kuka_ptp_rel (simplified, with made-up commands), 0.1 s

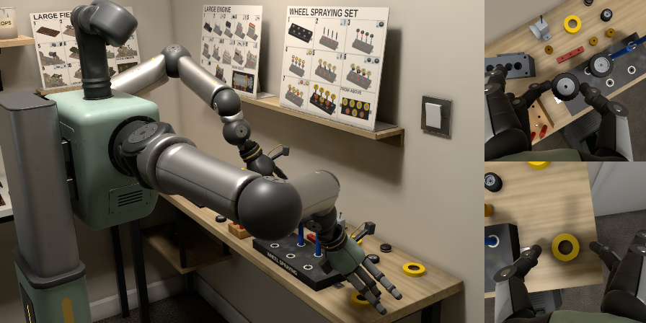R joints 114 91 -130 128 -54 -30 -145, 463 -431 44, 49 -8 -87, -13 -99 1, 77, tips 0 -48 145, 23 102 129, 0 47 147, -23 101 131. L joints 109 13 -109 114 -56 -15 -119, 516 -73 133, 41 -29 -87, -61 -79 -2, 44, tips 0 32 145, 23 -90 138, 0 -29 147, -23 -91 138. Torso joints 681. Base. Camera -371 -1229 718, 52 80 -31, 83 -56 -5

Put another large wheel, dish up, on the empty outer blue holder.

R: GRIP(77.9)
L: PTP_REL {A1 -0.26, A2 -0.15, A3 -0.15, A4 -0.20, A5 0.15, A6 -0.22, A7 -0.12}
L: GRIP(29.1)
